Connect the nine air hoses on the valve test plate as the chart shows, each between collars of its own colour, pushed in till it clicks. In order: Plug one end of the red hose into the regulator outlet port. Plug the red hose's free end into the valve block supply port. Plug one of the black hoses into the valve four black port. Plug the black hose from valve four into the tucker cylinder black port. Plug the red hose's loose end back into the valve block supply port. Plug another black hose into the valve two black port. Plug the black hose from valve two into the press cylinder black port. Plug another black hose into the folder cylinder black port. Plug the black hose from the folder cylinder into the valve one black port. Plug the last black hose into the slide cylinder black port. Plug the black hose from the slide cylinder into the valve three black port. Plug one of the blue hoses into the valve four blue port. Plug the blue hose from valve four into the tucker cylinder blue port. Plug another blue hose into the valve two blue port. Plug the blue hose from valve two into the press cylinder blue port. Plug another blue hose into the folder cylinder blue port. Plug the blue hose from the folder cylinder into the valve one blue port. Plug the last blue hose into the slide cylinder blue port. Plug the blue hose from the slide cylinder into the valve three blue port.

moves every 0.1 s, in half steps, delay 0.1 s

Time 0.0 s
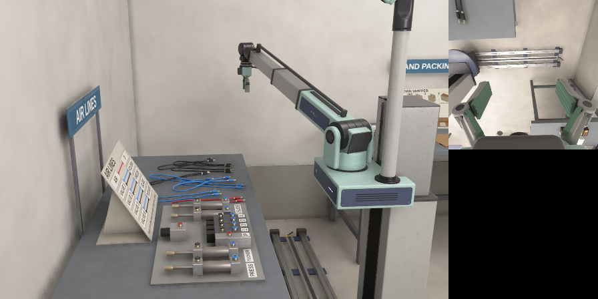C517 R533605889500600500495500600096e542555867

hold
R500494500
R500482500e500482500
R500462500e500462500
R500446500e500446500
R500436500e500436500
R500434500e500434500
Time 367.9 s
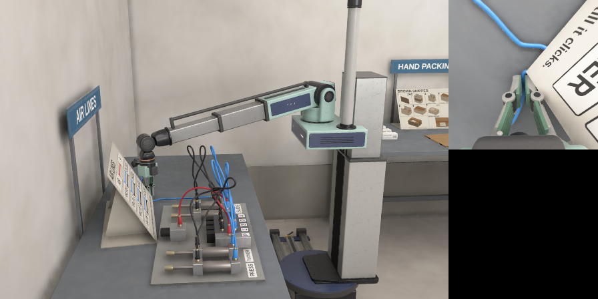C517 R419689721503600497436499423005e440628733

hold
hold
hold
hold
hold
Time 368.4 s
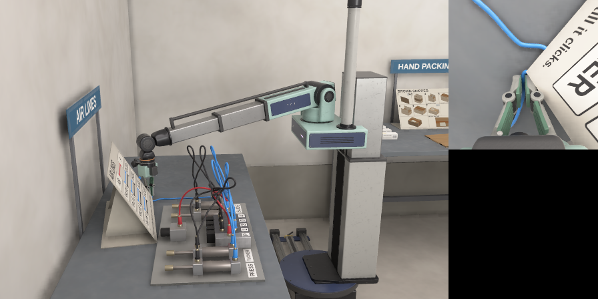C517 R419689721503600497436499423005e440628733

hold
hold
R497500500503490500500
R497500500503480500500
R494500500503472500500
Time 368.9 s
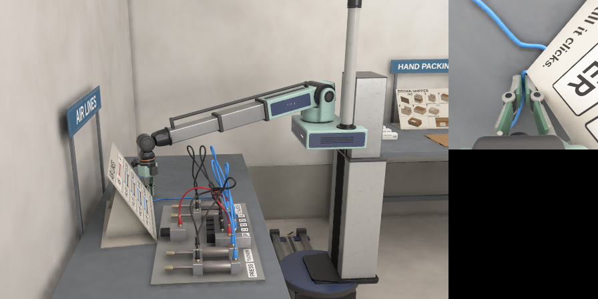C517 R418689721503600497438500422005e439628732

R496500502501468501500
R496500502501468501500
R496500502503466503500
R496500499504466501500
R497502500504468501500
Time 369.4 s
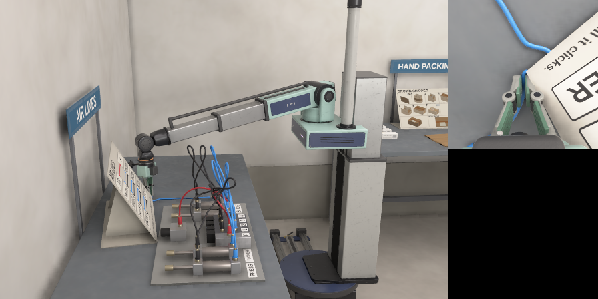C517 R417689721504600495456498410005e438628733

R499502501507476501500
R500502503509484503500
R501502501
hold
hold
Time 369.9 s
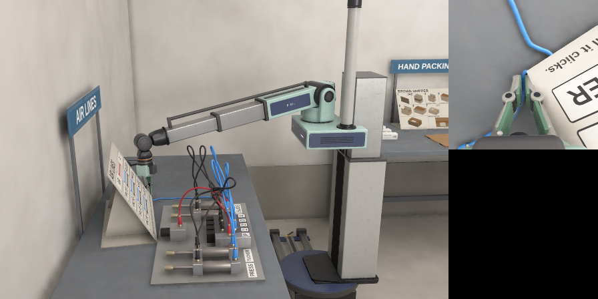C517 R417689721505600494464497407005e437628734

hold
hold
hold
hold
hold
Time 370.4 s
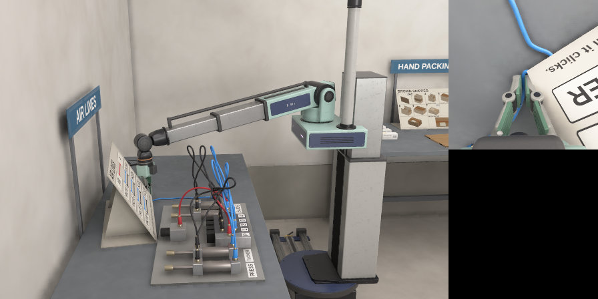C517 R417689721505600495464497407005e437628733

hold
hold
hold
hold
hold
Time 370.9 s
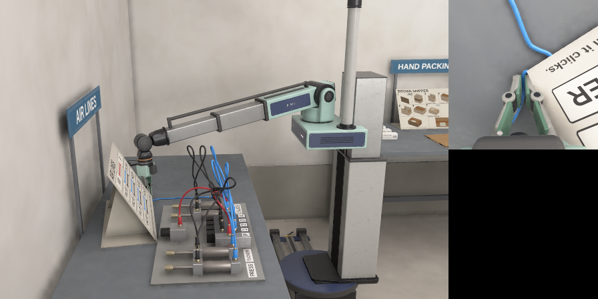C517 R417689721505600495464497407005e437628733

hold
hold
hold
hold
hold
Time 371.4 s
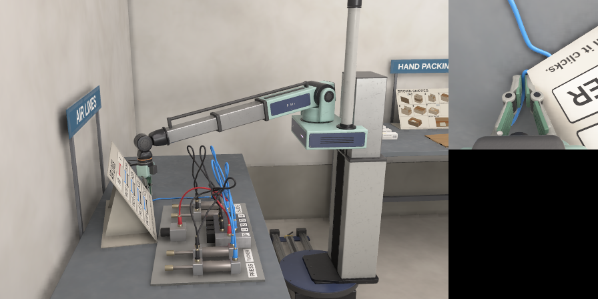C517 R417689721505600495464497407005e437628733

hold
hold
hold
hold
hold
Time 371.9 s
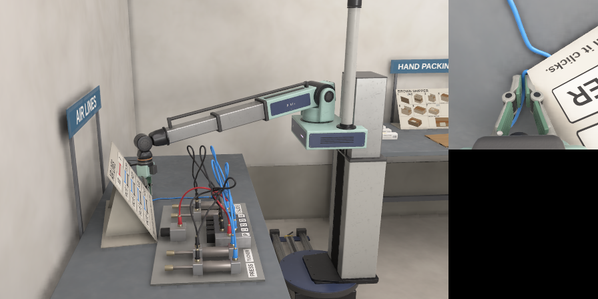C517 R417689721505600495464497407005e437628733

hold
hold
hold
hold
hold
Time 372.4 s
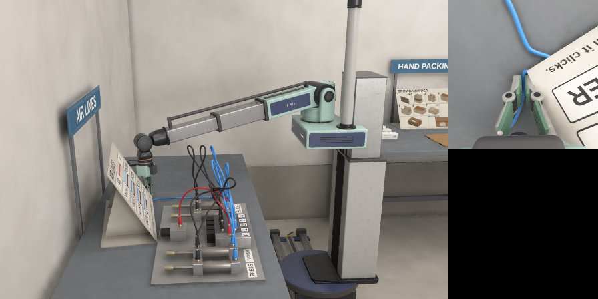C517 R417689721505600495464497407005e437628733

hold
hold
R499502501507488504500
R497502503507482504500
R497502506509478503500
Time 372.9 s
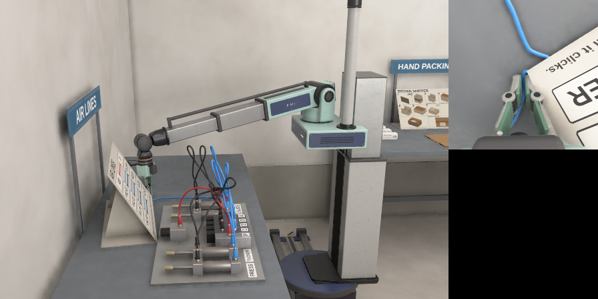C517 R417689721505600494468496405005e437628734

R496502507510476504500
R497502509510476504500
R496502510511476505500
R497502509511476505500
R496502502507480501500
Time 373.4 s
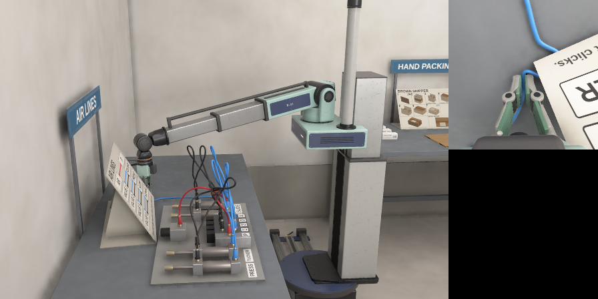C517 R416689722503600499482500402005e437628733

R494500503500482500500
R493500504500482500500
R496500504500482500500
R495500506500482500500
R496500504500482500500
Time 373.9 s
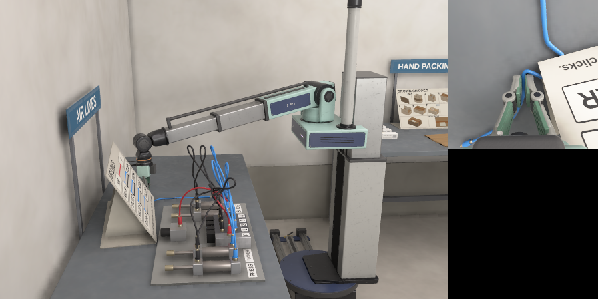C517 R415689723503600499495499400005e436628733

R496500504500482500500
R494500503500482500500
R494500503501484501500
R497500503503488500500
R499500501
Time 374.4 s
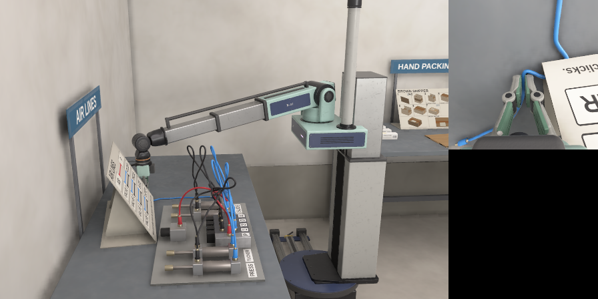C517 R414689724503600500506499400005e435628733

hold
hold
hold
hold
hold
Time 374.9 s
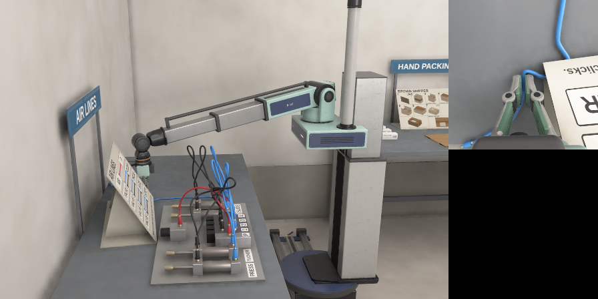C517 R414689724504600500507500400005e435628733

hold
hold
hold
hold
hold
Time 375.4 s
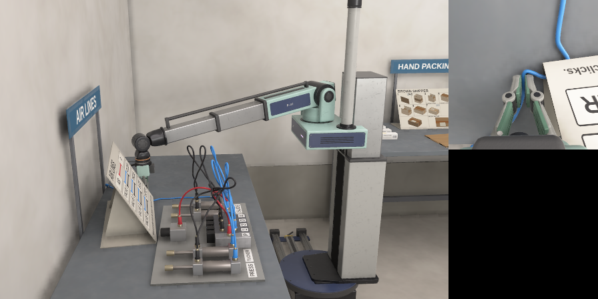C517 R414689724504600500507500400005e435628733

hold
hold
hold
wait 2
R500500503504500501500
R500498506509500503500
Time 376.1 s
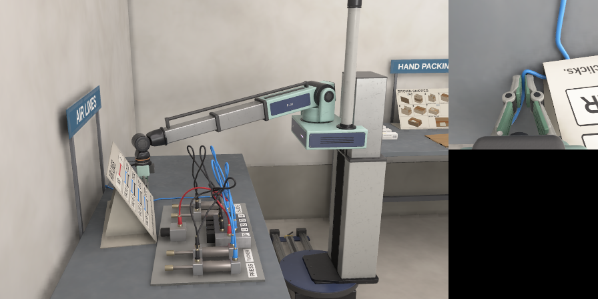C517 R414689724504600500507500400005e435628733

R499498507511498502500
R499496507513498504500
R497496509513498504500
R497496509514500502500
R497498509514500502500
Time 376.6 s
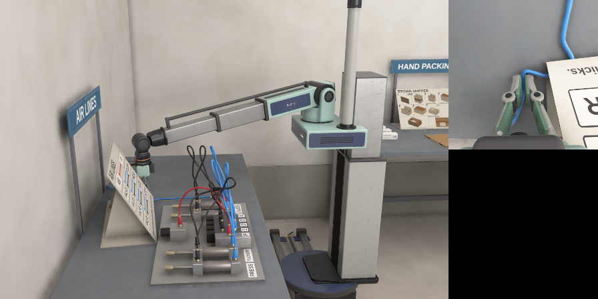C517 R414688725502600507507506400005e435627731

R497498509514498502500
R500496508516498504500
R500496508516498504500
R500496508517498505500
R497496509519496504500
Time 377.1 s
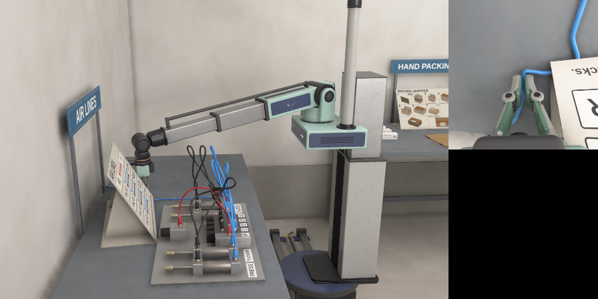C517 R413687727501599513506513401005e436627729

R497496509519496504500
R497498509520496505500
hold
R502500504516494504500
hold
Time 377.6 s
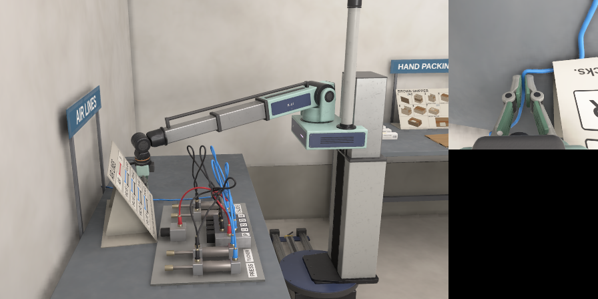C517 R413686728500598518504518402005e436627728

hold
hold
hold
hold
hold
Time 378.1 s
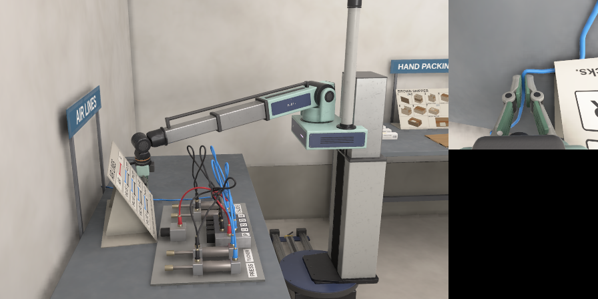C517 R413686728500598520505520402005e436627727

R500502503514494502500
R499502504519494504500
R497504506520494505500
R499504507523494505500
R499502507523494505500
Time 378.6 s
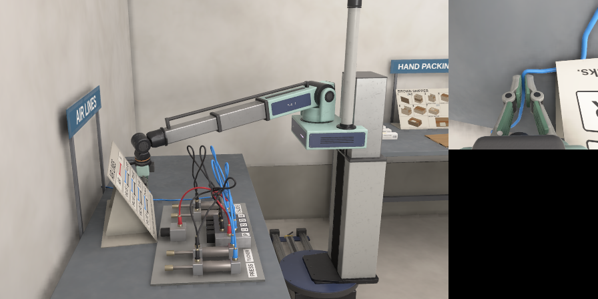C517 R413686729499597522504522403005e436627726

R497500509526494505500
R497500509527492506500
R497500509527492506500
R499496507516498504500
R499494507511500502500
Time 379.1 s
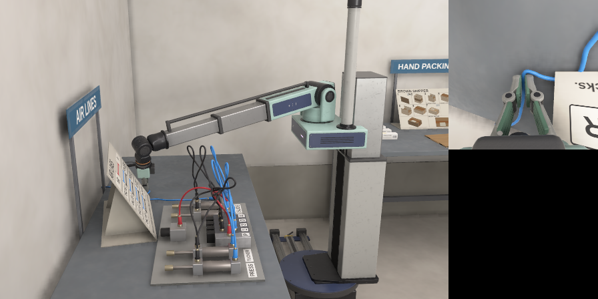C517 R413686730495593536506537407005e438629720

R499496507511500502500
R499496504511500502500
R499496507513500501500
R499496507514500502500
R499496507516498501500
